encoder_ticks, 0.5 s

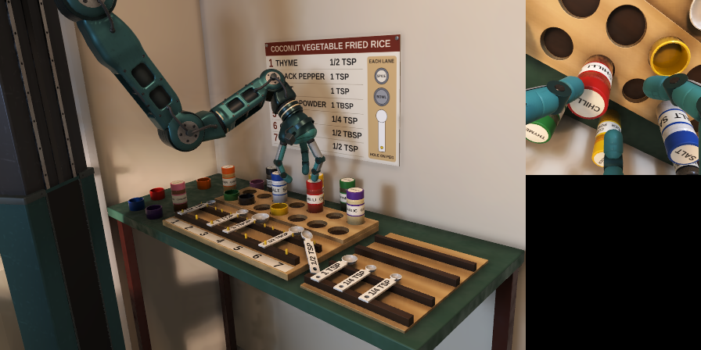R joints -48 23 91 -39 -96 -113, 432 291 130, 6 5 -100, -88 47 -3, 58, tips 0 -37 152, 32 19 152, -32 18 152. Torso joints 811. Base. Camera 703 -850 479, -30 91 -28, 95 29 -7
1496,2307,3086,1600,950,763,58,0,-37,152,32,19,152,-32,18,152,811,0,0,2048

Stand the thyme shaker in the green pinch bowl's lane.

1562,2414,2893,1743,1268,575,58,0,-37,152,32,18,152,-31,18,152,811,0,0,2048
